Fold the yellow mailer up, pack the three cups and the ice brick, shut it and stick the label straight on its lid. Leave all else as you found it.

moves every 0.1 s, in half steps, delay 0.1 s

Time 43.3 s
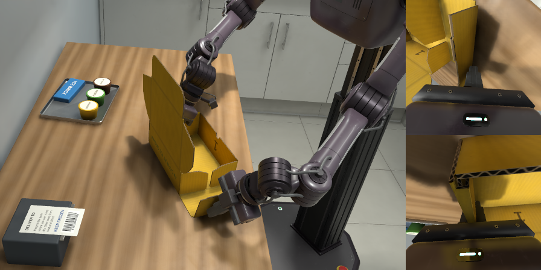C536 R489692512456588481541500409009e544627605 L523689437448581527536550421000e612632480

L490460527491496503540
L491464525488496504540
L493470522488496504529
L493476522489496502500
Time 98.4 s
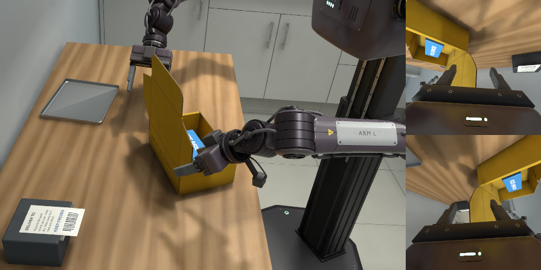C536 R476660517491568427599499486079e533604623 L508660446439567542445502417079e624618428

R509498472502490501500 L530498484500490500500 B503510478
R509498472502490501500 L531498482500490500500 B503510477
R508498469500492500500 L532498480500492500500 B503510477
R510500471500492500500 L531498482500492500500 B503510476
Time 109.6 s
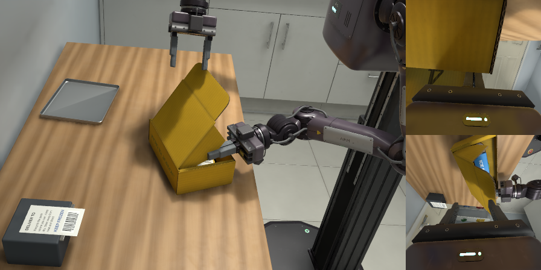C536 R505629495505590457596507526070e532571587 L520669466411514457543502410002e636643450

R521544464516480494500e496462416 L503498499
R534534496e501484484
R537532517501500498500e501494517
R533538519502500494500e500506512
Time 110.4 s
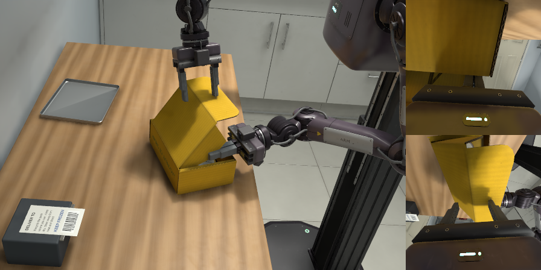C536 R513646490521594472592491538069e532568574 L520670466410511457544502410002e636643450

R500538500503500488500e500510467
R496524499496500509481
R499514502491500521500
R501514503490502522493
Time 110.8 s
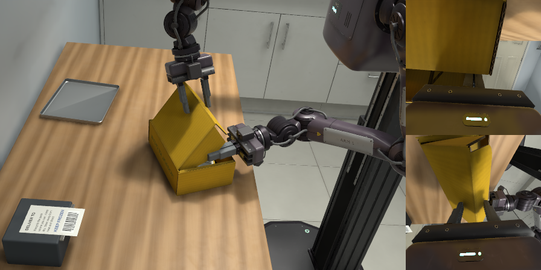C536 R512652490523593473592488538046e532569574 L520670466411513457544502410002e636643450

R499512502491502518500
R500510500494500513500
R500510500497500508500
hold
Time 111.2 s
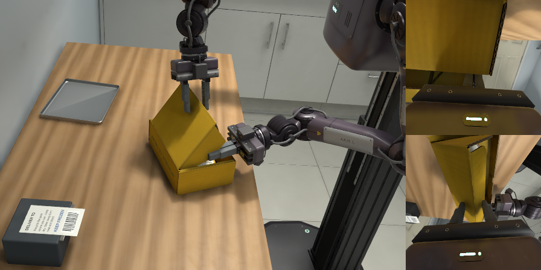C536 R511653490512594468592501538039e532570578 L520670466411513457544502410002e636643450

hold
R502498501500500500500 L502498501500500500500
hold
hold
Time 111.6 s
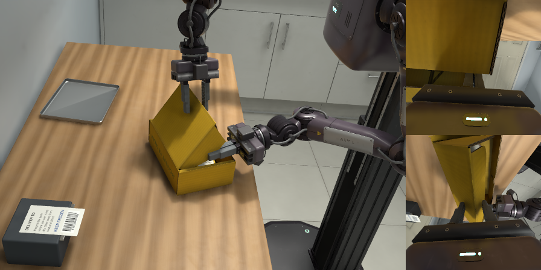C536 R511653489511594468592502538040e532570579 L520670466411513457544503410002e636643450

hold
R503500502
L502498501499500502518
hold
hold
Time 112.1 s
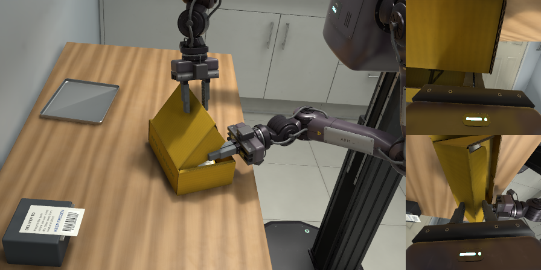C536 R511653489511594468592502538040e532570579 L520670466411514457543503410002e636643449

hold
hold
hold
L505498503
L532494516
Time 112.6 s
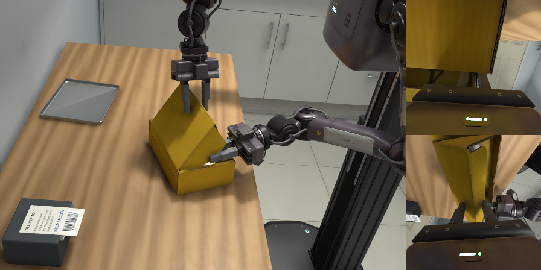C536 R511653489511594468592502538040e532570579 L520670466411513457543503410020e636643450

L566490531e551490524
L582488540e573482538
R503502502499500502500 L579486536e572476536
R510512507494500513500 L567486496
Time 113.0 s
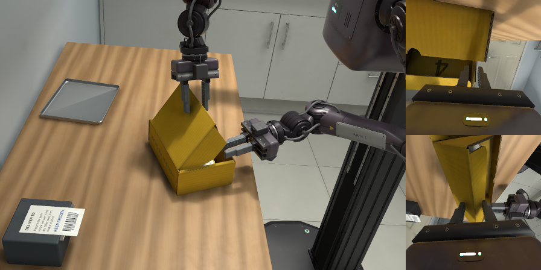C536 R511653489511594467592503538040e532570579 L533668472411513457544503410020e651639455

R519524510490500527500 L555486453
R524530511488500533500 L545484429
R522532510487500534500 L537480422
R521534509485500533500 L533476421
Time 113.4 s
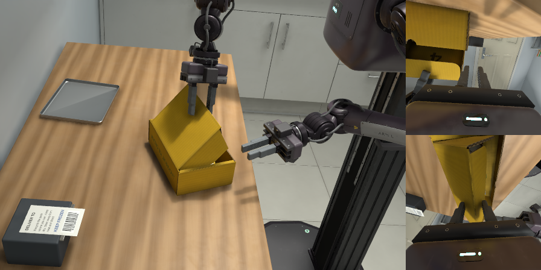C536 R515657491496592461590520538040e533574588 L544665464411513457543503410020e658633447

R519536508485500533500 L531474427
R517536507485500533500e511526534 L521482454
R514536507487500530512e512530529
R509530508493500514500e508522517
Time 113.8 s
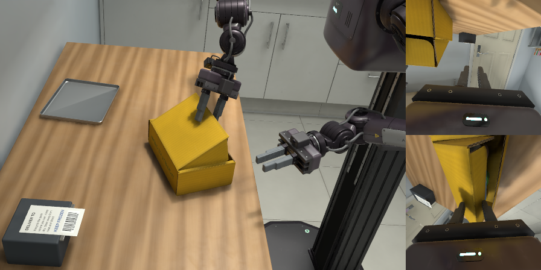C536 R518664492473583452582546534040e535580597 L550660450410513458543503410020e663624433

R503522509499500497518e502508504 L502498501
R497512508e500502500
Re500502500
R502500501501500498500 L502500501
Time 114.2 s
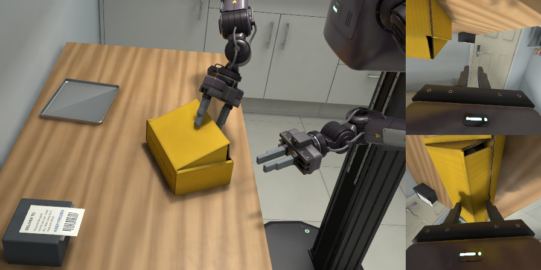C536 R519669494469581450580551533058e536583599 L550660449411513457543503410020e663624433

R502500501501500498497
hold
hold
R505504503504500493500
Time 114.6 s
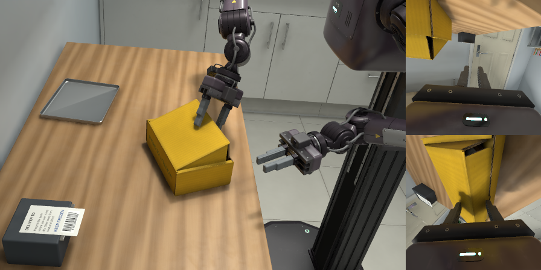C536 R519669494470581450580550533058e536583599 L550660449411513457544503410020e663624433

R509508504507500486500
R511508505507500483500
R513510506508500481500
R511508505508500481500
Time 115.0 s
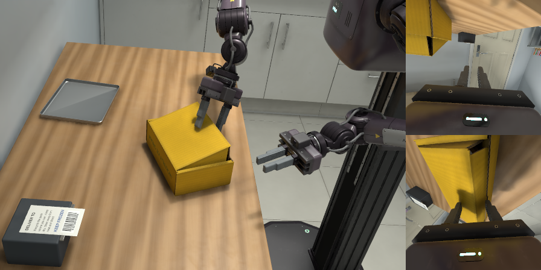C536 R520671494478586453584541535055e535582596 L550660449411513457544503410020e663624433

R508504503508500481503
R506502502508500481500
R506504502508500481500
R504504501508500481500
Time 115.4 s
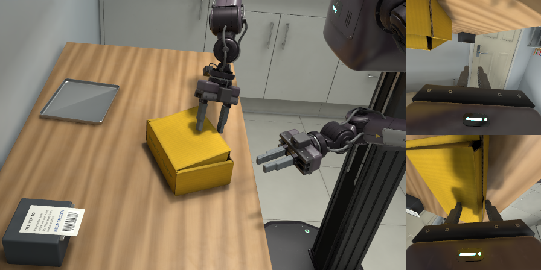C536 R522672495490590458589526537056e534582593 L550660449411513457544503410020e663624433

R503504502509500482500
R503504502509500482500
R502506501508500481500
R502508501509500479500
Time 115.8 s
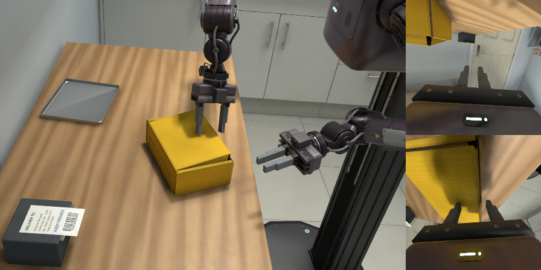C536 R522672495501593464592513538058e533582589 L550660449411513457544503410020e663624433

R502510501511500476500
R502514501509500479500
R500518500503500488500
R502514501
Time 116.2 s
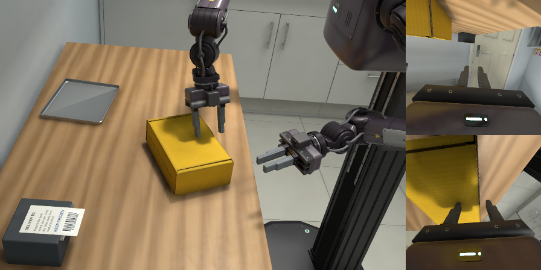C536 R522675495518594470592495538058e533583581 L550660449411513457544503410020e663624433

R502510501501500498500
hold
hold
hold
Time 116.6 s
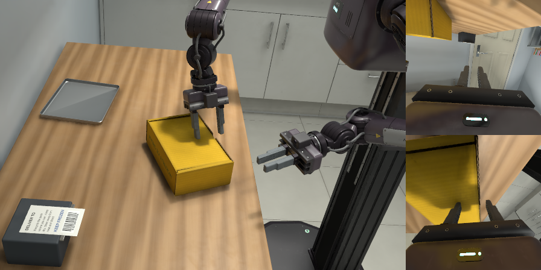C536 R522675495518594470592494538058e533583581 L550660449411513457543503410020e663624433

hold
R488472507 L464502481479506496510
R470440513503500499460e495460504 L427506462456514490500
R441440521507498504460e494448491 L410504451448518487500
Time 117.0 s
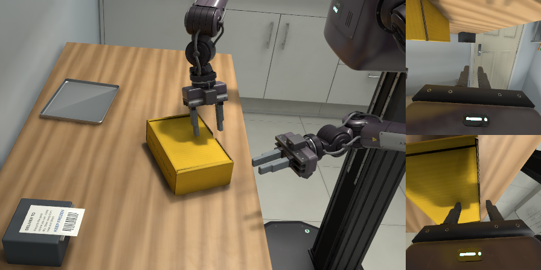C536 R519669496518594471592494538058e532579582 L542661445409509460539487409020e658626430

R424462529512498510460 L410504451448520487500
R416476533516498513460 L412506452448520487500e434498444
R413480538517498514463 L413506454448520487500
R413482538519498515500 L411504453447520486500
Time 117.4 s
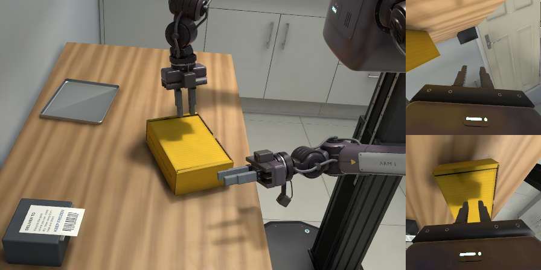C536 R503664502512597480592496539018e531572578 L524663436405504470525453415030e647627421

R419484535516498515500 L411504453447518486500
R451490523511498509500 L411506453448518487500
R483496511 L412506456448520487500
L412506456448520487500
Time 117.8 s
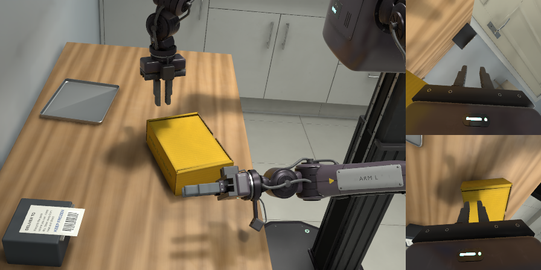C536 R489661508505599490592500540003e532568569 L501664424401504484506418443030e630624411

L412506456448520487500
L410508458447518486500
L410514462447518486500
L411522472451518487500
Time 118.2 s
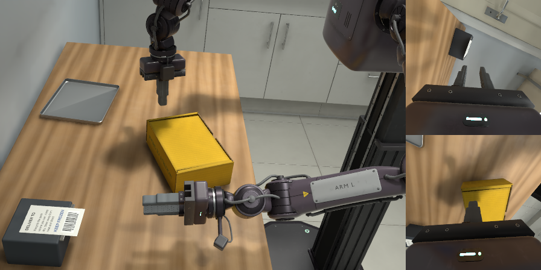C536 R489661508504599490592500540000e532568569 L480667414400509495492402480030e615622408

L412530480460516488500
L422532491476510493500
L436530499
L465518506
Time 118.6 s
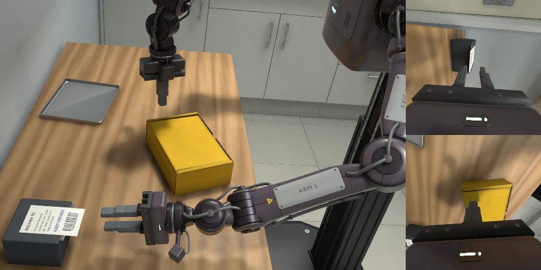C536 R488661508504599490592500540000e532568569 L462674410401513501487401501030e597624415

L493504507
hold
L505498503
hold
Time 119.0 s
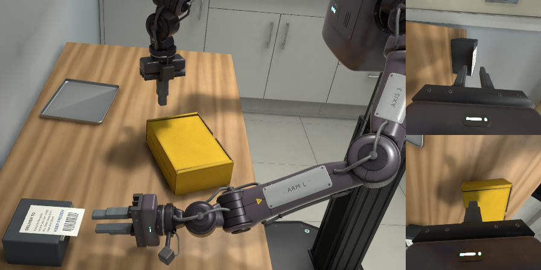C536 R489661508504599490592500540000e532568569 L461675411401513501487401500030e596625416

hold
R501500506
R503502507 L501496506
R504500508
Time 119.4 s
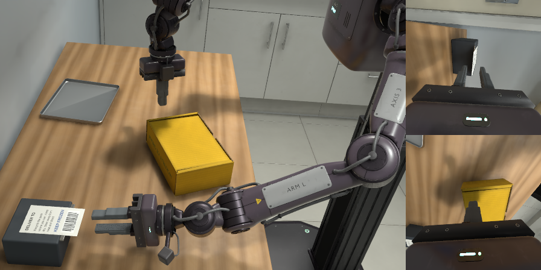C536 R488661508504599490592500540000e532568569 L461675411401513501487401500030e595625416

hold
R503498502
hold
L499498502
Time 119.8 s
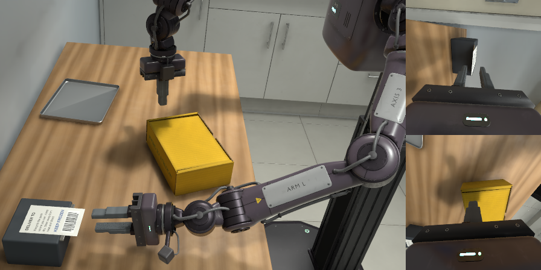C536 R489661508504599490592500540000e532568570 L461675411401513501487401500030e595625416

L484498502
L470500502
L463500502
L467502502500500500470
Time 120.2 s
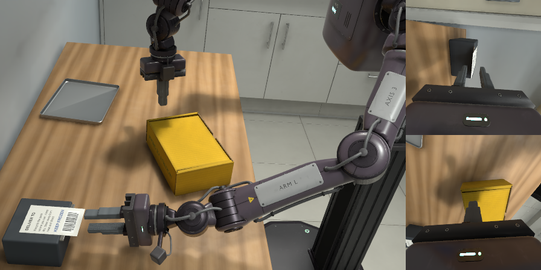C536 R489661508504599490592500540000e532568570 L455676411401513501487401500030e589625420

L479500503
L492498502
hold
hold
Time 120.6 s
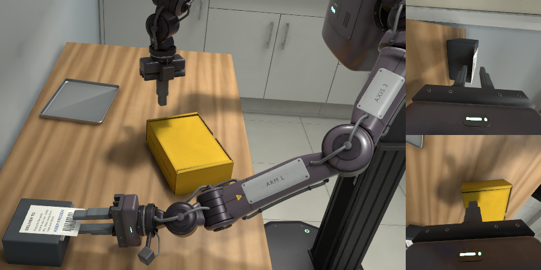C536 R489662508504599490592500540000e532568570 L452676411401513501487401500029e585625423

hold
hold
hold
hold
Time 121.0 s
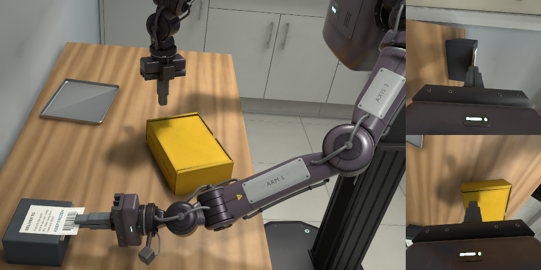C536 R489661508504599490592500540000e532568570 L452675411401513501487401500000e585625423

L519464503
L542430506
L569426529499496497500e581476431
L581438556499490497500e574482453
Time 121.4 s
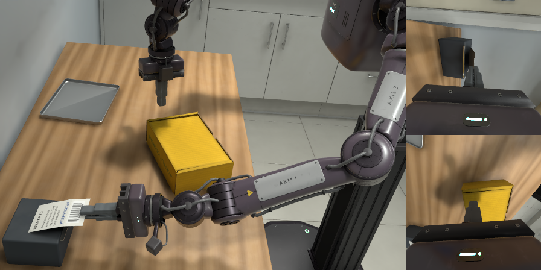C536 R488662508505599490592500540000e532568570 L457667411401514500486401500000e593623415

L584462579500486500500e562498479
L581482592500484500500
L582494597501484498500
L582494597500482500500
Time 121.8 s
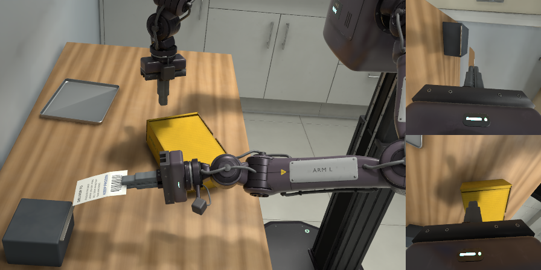C536 R489661509504599490592500540000e532568570 L478660431402516488484401498000e611622409

L585494597500482500500
L588492596500482500500
L588492599500482500500
L585494599501482498500
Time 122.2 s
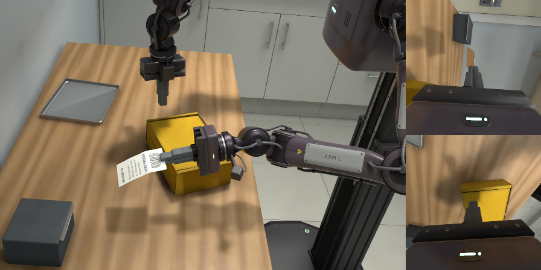C536 R489661508504599490592500540000e532568570 L497659451405517475484401495000e617632419

L584494598499482497500
L584494598498484499500e541556616
L575496600500486500500e567548642
R504498501 L563498601500488500500e574532657
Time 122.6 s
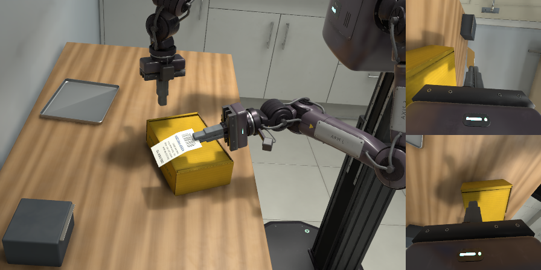C536 R489662508505599490592500540000e532568569 L514658472408519465482402493000e627643442

R515500474 L531504595499492502500e552514647
R529504438 L497514584e511506615
R537506414 L484532561
R538508410 L491544535500500500500
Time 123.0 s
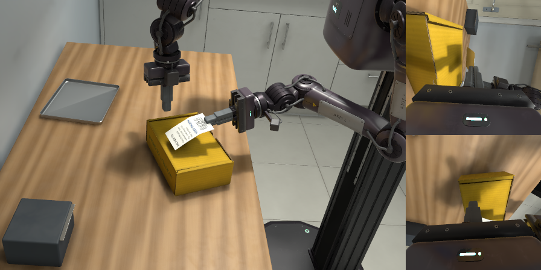C536 R493662500505599490592500540000e532569564 L517660489410518461483402493000e634645464

R533528424 L501544517
R528550447 L506538509
R518540473499500502500 L505522503
R507514493
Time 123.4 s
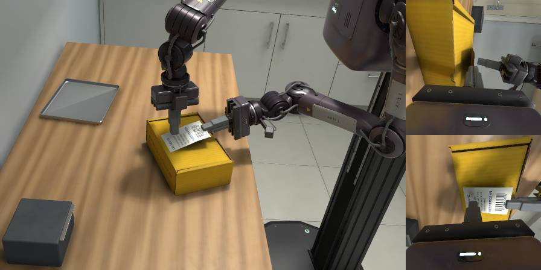C536 R499670485505599491592500540000e536575550 L517669492410519461483402493000e632645470

hold
hold
hold
hold
hold
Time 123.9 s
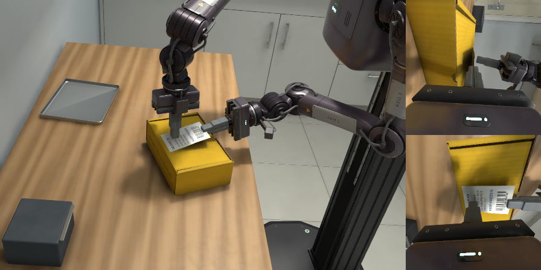C536 R499671485504599490592500540000e536576549 L517670493410519461483402493000e632645470

R503496499 L504500498
hold
L503498499
hold
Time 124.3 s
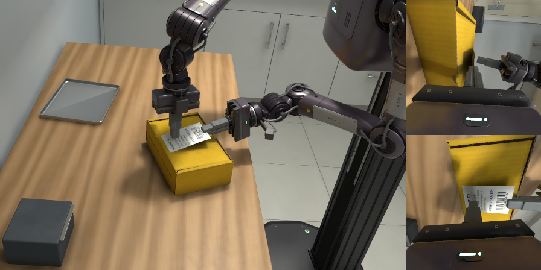C536 R499670484504599490592500540000e536576549 L517670492410519461483402493000e632645469

hold
R503514502
R503528502
R502530501
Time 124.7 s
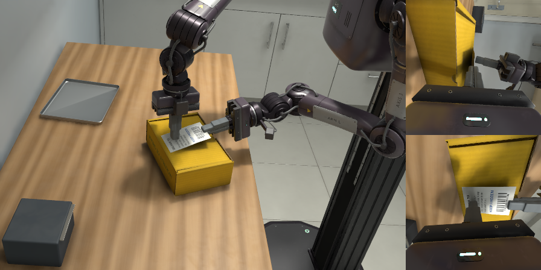C536 R499672484504599490592500540000e537577549 L517670492410519461483402493000e632645469

R502522501 L502498501500500500515
R503510502
R503508502
hold
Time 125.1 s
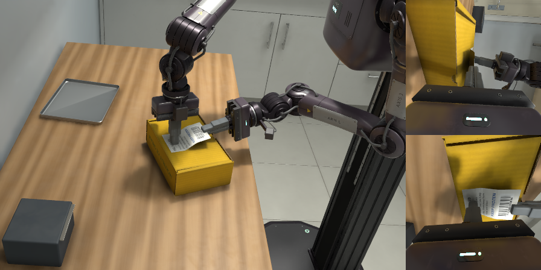C536 R499675484504599490592500540000e537579547 L517670492410519461483402493000e632645469

hold
L502500501
L500500500
hold
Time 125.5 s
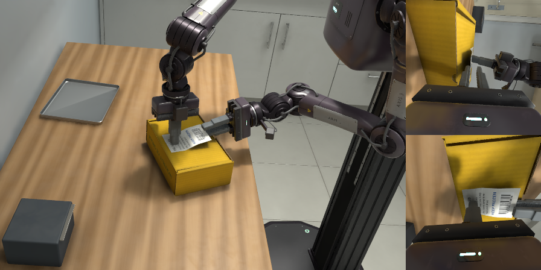C536 R499675484504599490592501540000e537579547 L517670492410519461483402493015e632645469

hold
hold
hold
L521494509
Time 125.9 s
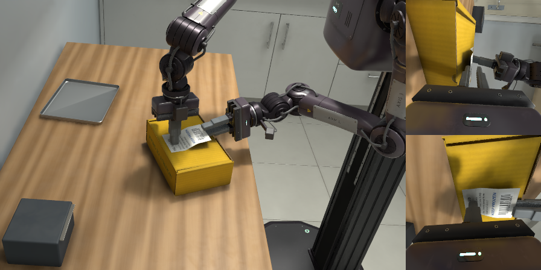C536 R499675484504599490592501540000e537579547 L517670492410519461483402493015e632645469

L541488518e533492512
L552486522e547486519
R501506503 L554482519e544486513
R502492504 L551480488e544488484
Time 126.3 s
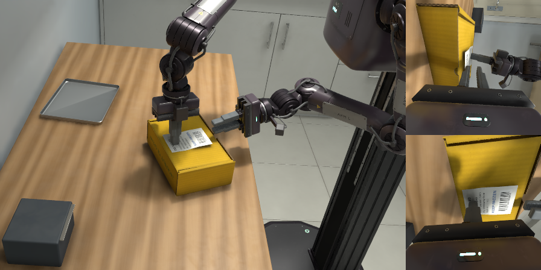C536 R499675484504599490592500540000e538579547 L527667496410519461483402493015e641642471

R510478507 L553476456e563480467
R533478515e484476539 L551472438e564476454
R554490524 L550470432
R546508521 L542470432
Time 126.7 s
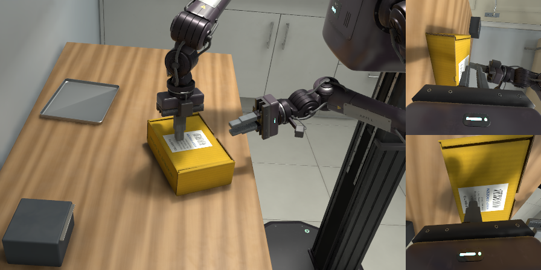C536 R503673486504599490592500540000e535576552 L536662485410519461482402493015e651639465

R523520513 L538468432
R508522506 L536470428
R503514502 L532474433
R503508499 L522482459
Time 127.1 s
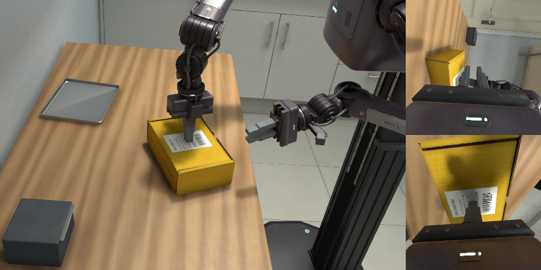C536 R508676488504599490592500540000e534577557 L544656470410519462482402493015e660633449

R503506499
R504492501
R509478504
R531478515
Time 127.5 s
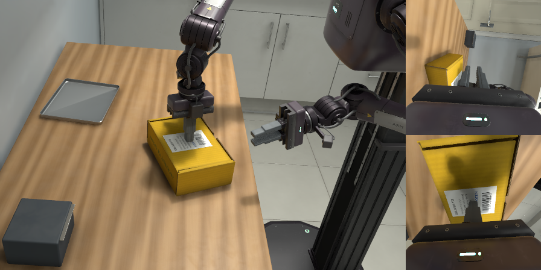C536 R508675488504599490592500540000e534577557 L545654467410519461483402493015e662630444

R551488524 L503498502
R543506521
R524520511
R509522504
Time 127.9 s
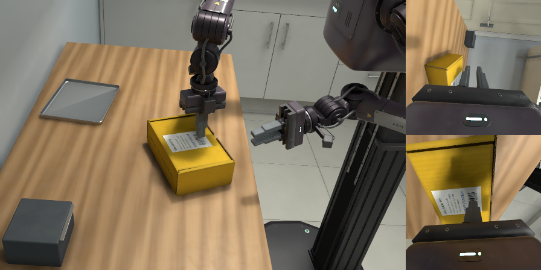C536 R517675492504599490592501540000e532577565 L546654467410519461483402493015e662630444

R502516501
R502508501
hold
hold
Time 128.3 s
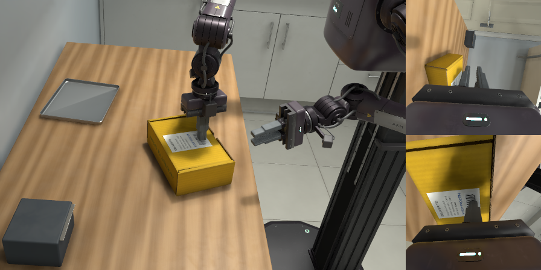C536 R517676492504599490592501540000e533578564 L546654467410519461483402493015e662630444

hold
hold
hold
L502500501
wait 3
R500466512
R498428525500500500540
R495422552500500500540e493448558 L502498501e499500502
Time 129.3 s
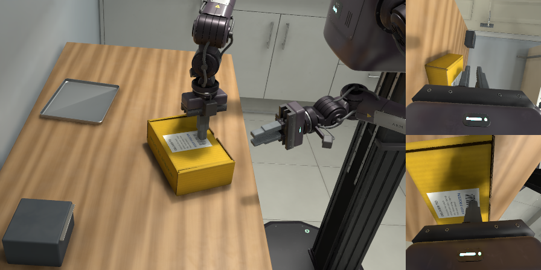C536 R517674493504599490592500540000e532577566 L546655466410519461483402493015e662630444

R495440580500500500540 Le498500499
R492456595500500500540
R490466599498498499540
R490470599498500499540
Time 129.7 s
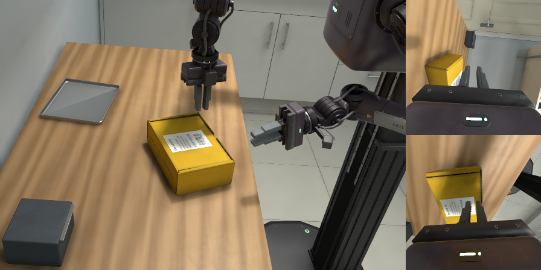C536 R515659511504599490592501540026e533566587 L546654466410519461483402493015e662630444

R490472592500500500526
R496484557
hold
hold
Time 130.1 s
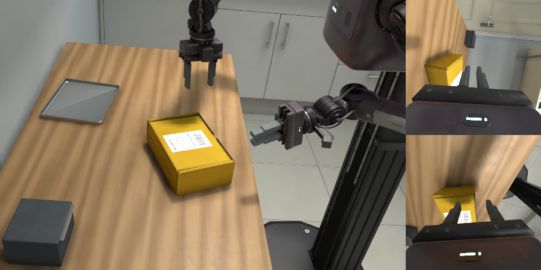C536 R513655527504599489592501540059e536564599 L545654467410519461483402493015e662630444

hold
hold
hold
hold
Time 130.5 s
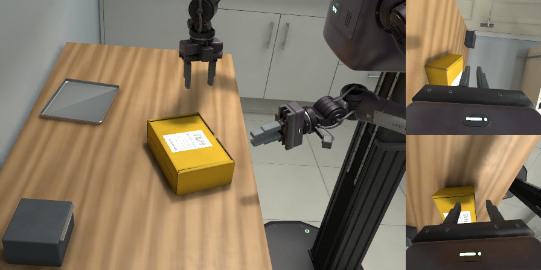C536 R513655526504599490592501540059e536564599 L545655466410519461483402493015e662630444

hold
hold
hold
hold
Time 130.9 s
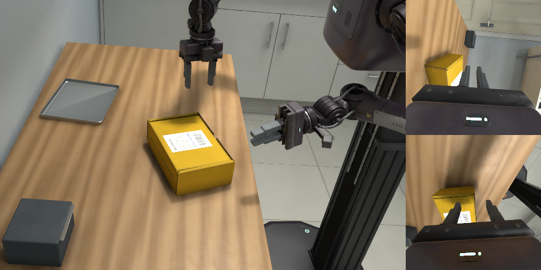C536 R513655526504599490592501540059e536564599 L545654467410519461483402493015e662630444

hold
hold
hold
hold
